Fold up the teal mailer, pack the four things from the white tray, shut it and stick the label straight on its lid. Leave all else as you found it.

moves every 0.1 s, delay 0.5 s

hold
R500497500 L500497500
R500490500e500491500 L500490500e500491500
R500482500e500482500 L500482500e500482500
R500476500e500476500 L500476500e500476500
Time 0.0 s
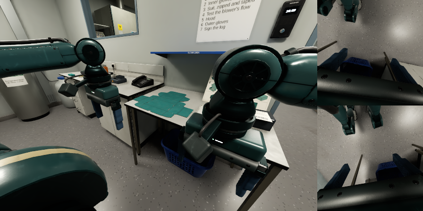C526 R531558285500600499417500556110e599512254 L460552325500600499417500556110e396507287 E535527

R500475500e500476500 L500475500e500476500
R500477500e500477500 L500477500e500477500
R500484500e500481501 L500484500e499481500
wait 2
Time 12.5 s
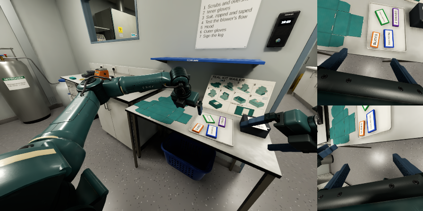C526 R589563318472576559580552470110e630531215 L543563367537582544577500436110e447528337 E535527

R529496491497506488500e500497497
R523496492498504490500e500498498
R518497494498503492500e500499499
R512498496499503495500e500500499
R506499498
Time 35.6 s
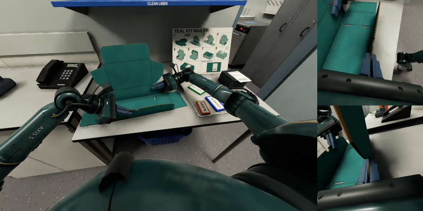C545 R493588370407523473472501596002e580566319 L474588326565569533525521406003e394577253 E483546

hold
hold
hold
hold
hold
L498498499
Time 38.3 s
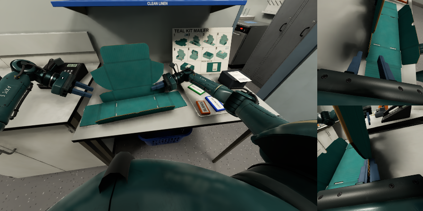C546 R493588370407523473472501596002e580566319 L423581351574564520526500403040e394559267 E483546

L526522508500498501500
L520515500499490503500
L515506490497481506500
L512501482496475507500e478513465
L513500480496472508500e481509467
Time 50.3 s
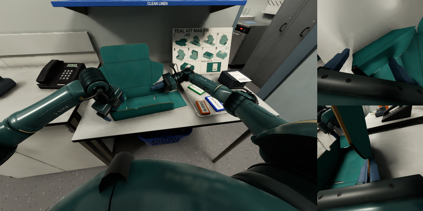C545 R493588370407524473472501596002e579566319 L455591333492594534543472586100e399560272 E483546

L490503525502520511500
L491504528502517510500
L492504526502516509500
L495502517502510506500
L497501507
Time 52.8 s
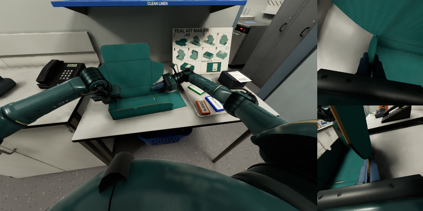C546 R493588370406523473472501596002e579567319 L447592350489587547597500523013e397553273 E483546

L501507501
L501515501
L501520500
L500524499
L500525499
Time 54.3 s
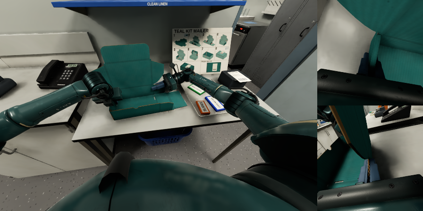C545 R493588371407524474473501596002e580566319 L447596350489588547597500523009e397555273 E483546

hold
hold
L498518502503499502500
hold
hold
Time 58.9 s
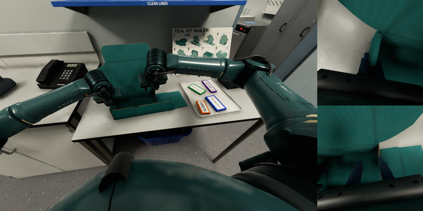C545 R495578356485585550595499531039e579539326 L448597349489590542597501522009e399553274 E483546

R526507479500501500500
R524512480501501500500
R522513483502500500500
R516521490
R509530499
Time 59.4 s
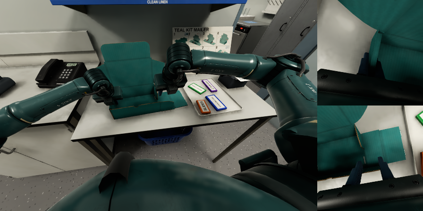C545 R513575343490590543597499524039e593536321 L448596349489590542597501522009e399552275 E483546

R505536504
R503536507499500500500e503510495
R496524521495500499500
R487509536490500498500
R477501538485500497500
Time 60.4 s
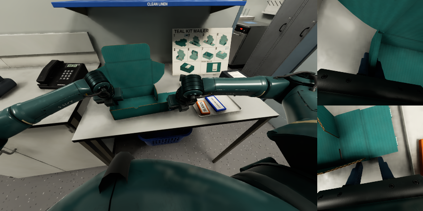C545 R524596342492592539597499523039e604544314 L448598349489590542597501522009e399553274 E483546

R478499475492500498500
R489500476495500499500
R497501484
R501501495500500500500
R507501511505500501500
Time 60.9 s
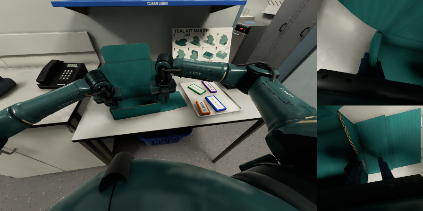C545 R508594349498599513597499523039e580544325 L448598349489590542597501523009e399553274 E483546

R516501524510500503500
R530499525515500504500
R540498516518500504500
R539498501517500503500
R533499490514500503500e542496479
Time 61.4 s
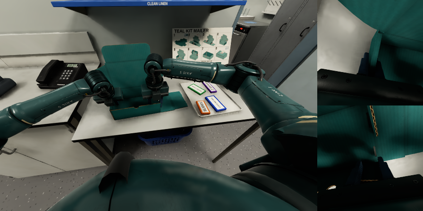C545 R500593339501600503597499523040e574544327 L448597349489590542598501522009e399553274 E483546

R528499484512500503500
R527499483511499503500
R524500484512492504500 L498502500502499500500
R521501487513484505500 L498497500503499498500
R519501488514479505500 L498492500504499497500
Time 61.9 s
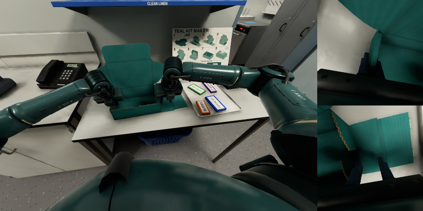C545 R513593348495597525597499523039e592544321 L448597349490590542598501522009e399553274 E483546

R518501489514478505500 L499488500503500496500
R515504492514480507500 L499489500502500496500
R512508497513482509500 L499491500501500497500
R510511499512483510500 L499493500501500497500
R509511499512484510500 L500493500
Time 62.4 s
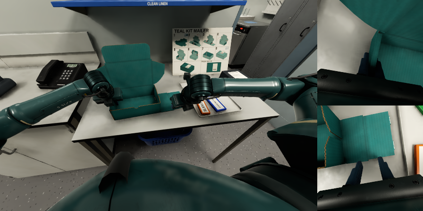C546 R527593340485588545595500530039e613543306 L448598349490590542598500522009e398553273 E483546

R506507498508489507500 L500495500500500498500
R502503499503495503500
hold
hold
R498499517501506501500
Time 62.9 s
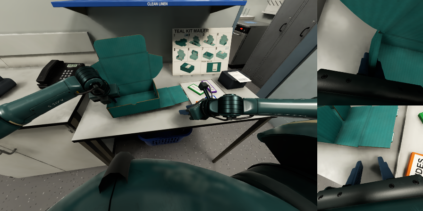C546 R535596336454570555577501564039e630538282 L447592349496589546597493522009e395552271 E483546

R497499534501511501500
R496500541501514501500
R498497536500514500500
R508482524500509500500
R516468513 L500501500
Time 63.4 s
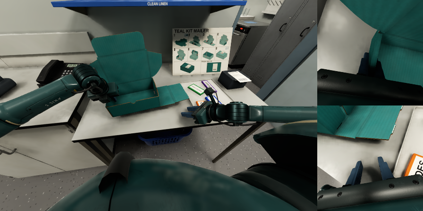C546 R537598336444563555570501571039e632536276 L447591349497589545597491522009e395552271 E483546

R508466503500502500500 L501506499500500502500
R490473498499502499500 L501512500499500504500
R477479496498501499500 L501516500499501505500
R471480496498501499500 L501515500499501506500
R465477494497502498500e477502538 L501513499499501506500
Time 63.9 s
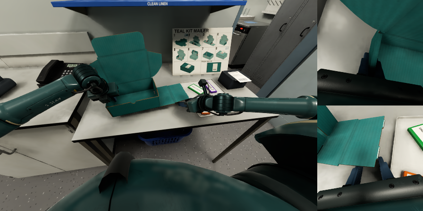C546 R537595352456562565583501556039e627541286 L447591349497589545597491522009e395552271 E483546

R459476492495504497500e465498549 L501510500499502506500
R456479492494506496500e455496554 L500508500
R458486492494508497500e451497550 L500507500501502502504
R472493495496506498500
hold
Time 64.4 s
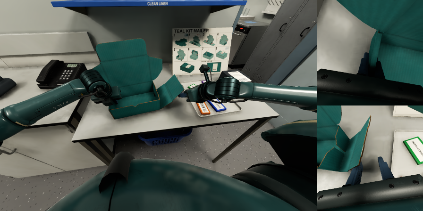C546 R532581352458564565584500554039e625540290 L447597349492589544597497524009e397554273 E483546

L500506499
hold
hold
hold
L499506499502501502500
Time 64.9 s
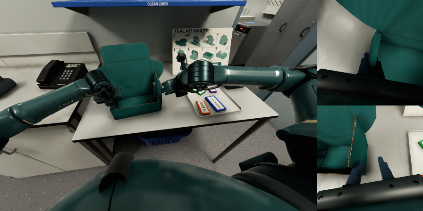C545 R513572348468571563589499546039e606538313 L448598349489590541597501524009e399554274 E483546

hold
R499501501
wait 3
R483503505497506499516
R467506509494512498500
R463516512493514497500
R470525513494514497500
R482532516493509498500
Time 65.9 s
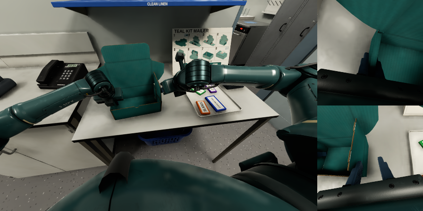C545 R513573348469571563589500545039e605538313 L448598349489590542597502523009e399553275 E483546

R491532518492504498500
R501528519491501498500e495505501
R504523518492500498500 L500506500
R506519517493500498500
R505516515494500498500
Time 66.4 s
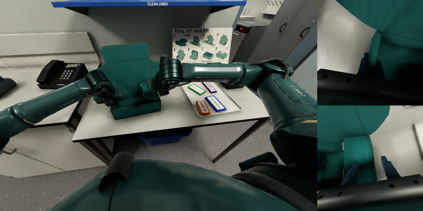C545 R500578352483578560596499529055e585541324 L447598349488590541597502524009e399553275 E483546

R503510510
R501504504499500499500
hold
hold
R500500500500500500460
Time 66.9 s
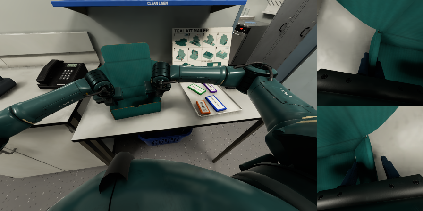C545 R499590360487586550597500526055e581544325 L448597349489590541597502523009e399553275 E483546

R500499500500500500460
R500498501500500500460
R500497501500500500460
L498506500
R504498503
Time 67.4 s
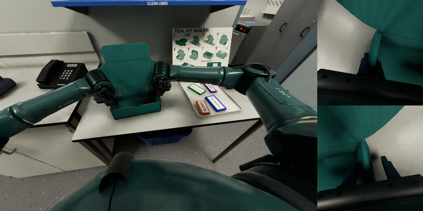C545 R500594363488588546597499526056e581545325 L448597349489590541597502523009e399553275 E483546

R504498503
hold
hold
hold
R500500500501500499497
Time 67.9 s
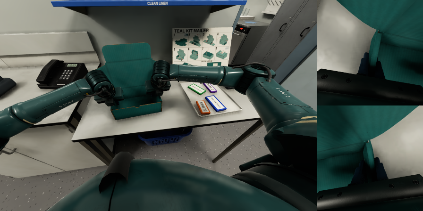C545 R499593362487588546596500527024e581544325 L449597349489590542598501522009e399553275 E483546

R499504500
R499512500500499500500
R499520500
R500526500
R500529500499500499508
hold
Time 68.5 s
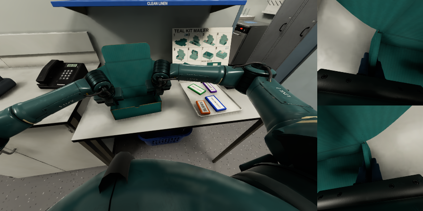C545 R500592363489588546597499525009e581544325 L448597349489590542597502523009e399553275 E483546

hold
R500514501
hold
hold
hold
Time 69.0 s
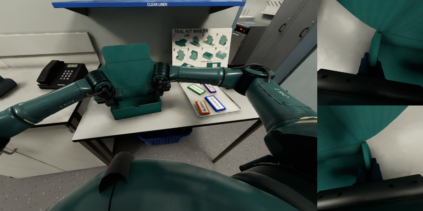C545 R500594363489587547597499525010e580546326 L448598350489590541597502523009e399554276 E483546

R500516502501500500510
R500518502501500500505
R500520501
R500521502
hold
R500520503
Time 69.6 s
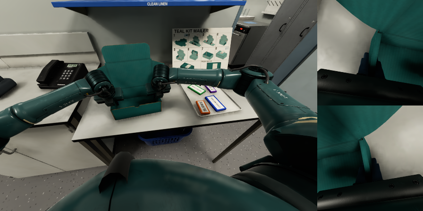C545 R500596363489588545597499525009e580546325 L448597349489590541597502523009e399553275 E483546

hold
hold
R500514503504500500540 L497506502503501502516
R501509502503500500540
R501504502503501500540
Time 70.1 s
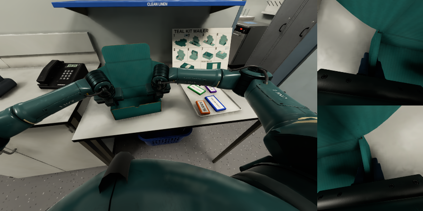C545 R500597362489590542597500526014e580547326 L448598349489590541597502523009e399554275 E483546

R501497501503501500540 L498504501
R501484499503501501535 L498492500
R501469498504500501500 L499476498503500500500
R502456496504500501500 L500459497505499500500
R505452495e506476500 L500452495504500500500
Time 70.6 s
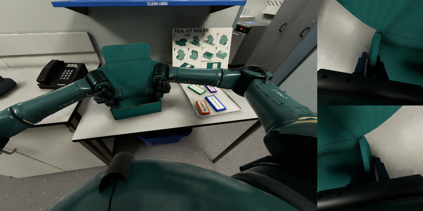C545 R500597362489591540596500526032e580546325 L448597349488590542597502523024e399553275 E483546

R518458496500501500500 L497452493501506500500
R532468497497501499500 L492455491498514501500
R544484500494499498500 L488464490495521502500
R550496505493497498500 L485474490493526502500
R552506511493495497500 L483482491492528502500
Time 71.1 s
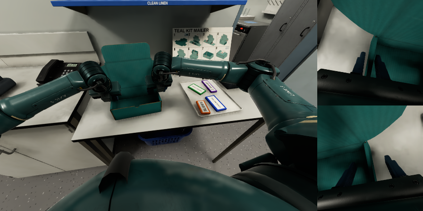C546 R501584360489589544597500526072e581542325 L448586348488588545597502523025e398550275 E483546

R550510516494493498500 L483484491493528502500
R547512521496490498500 L483484490493528503500
R545514524497489498500 L483484490492529503500
R545515526497488498500 L482484490492529503500
R544515526497488499500 L482484490492528502500
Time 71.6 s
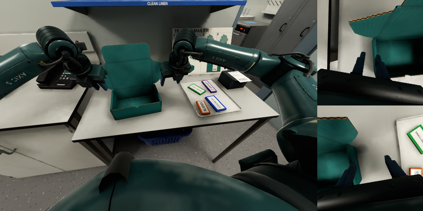C546 R518573360490592538596499527072e595535320 L443568344498591542600504496025e392540271 E483546

R544514525498488499500 L482484489493528502500
R542513524498488498500 L484485490494526502500e501486501
R538512522498489498500e501499499 L490491494496517502500e501488500
R531511518498491499500 L496497498
R519506511
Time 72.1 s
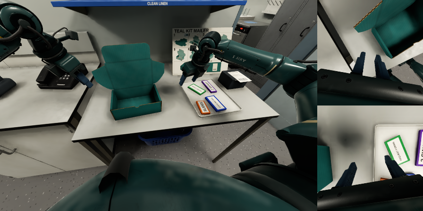C546 R542579371487595528590499543072e608538310 L434559339512596526585504448025e388535266 E483546

hold
hold
hold
hold
hold
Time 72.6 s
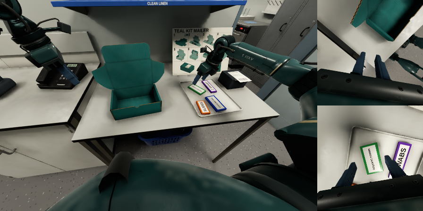C546 R563586384483596520579501561072e611538308 L428553335516598513562500421025e388530266 E483546

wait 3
R500515497
R499531495
R499536496
R499527499
R500515500
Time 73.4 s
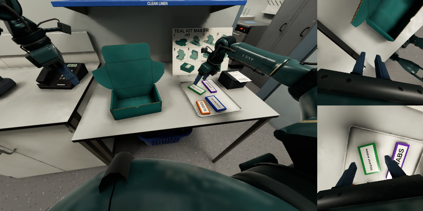C546 R564586384484596521579500561072e611539308 L428553335516598513562501422025e388530266 E483546

hold
hold
L500500500
hold
R500500500500500500497
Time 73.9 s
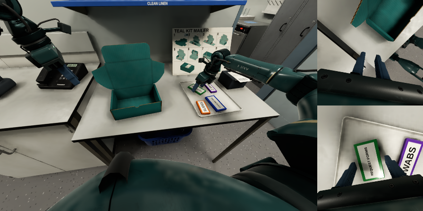C546 R563599382484596521579501561072e612542307 L428554335516598513562501422025e388530266 E483546

hold
R500500500500500500497
hold
R500500500500500500497
hold
R500500500500500500497
hold
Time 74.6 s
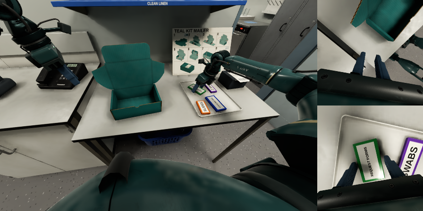C546 R563599382483596521579501561069e612543307 L428553335516598513562500422025e388530266 E483546

R500500500500500500497
hold
R500500500500500500497
hold
R499492500
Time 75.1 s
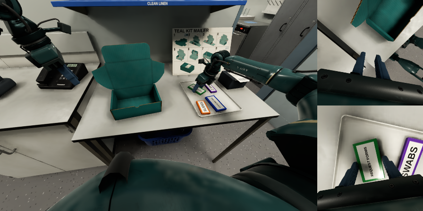C546 R563599382483596521579501561061e612543307 L428553335516598513562501422025e388530266 E483546

R498477499
R491464496500501500500
R480461489500503500500
R468467482500505500500
R459477477500507500500
R454484475500508500500
R453486474499508500500e485492514
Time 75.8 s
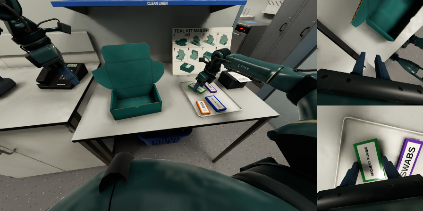C546 R563595382483596521579501561057e612542307 L428553335516598513562500422025e388530266 E483546

R453486474499508500500
R453486473500508500500
R452487474500508500500
R452489476500508500500
R450492480500507500500
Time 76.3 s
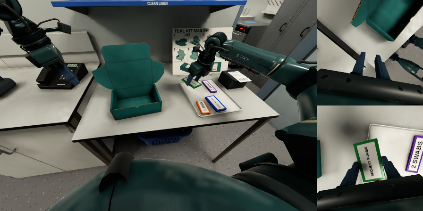C546 R547580373486596523585500553057e609538310 L428553335516598513562501422025e388530266 E483546

R448495482500506500500
R446499485499505500500
R445501488500504501500
R446503490500504501500
R446504490500503500500
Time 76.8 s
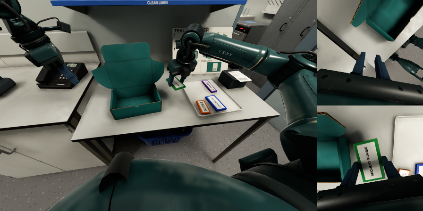C546 R522573359490596524592499540057e597534319 L428553335516598513562501422025e388530266 E483546

R446504490500503500500
R446503490500503500500
R450503491500503501500
R456503492501503501500
R469503495
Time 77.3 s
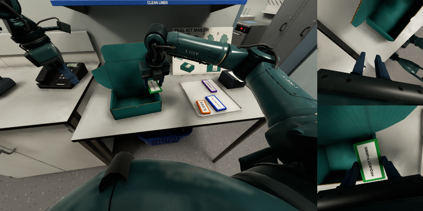C546 R495572352492596525595499532057e573533328 L428553335516598513562501422025e388530266 E483546

R485501497500501500500
hold
hold
hold
R500521500
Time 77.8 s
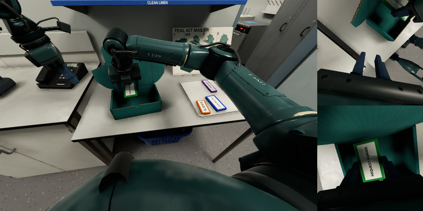C546 R469574347494596526597499526057e547532328 L428553335516598513562501422025e388530266 E483546

R499541500
R500551500
R500545500
R501535499
R501524500
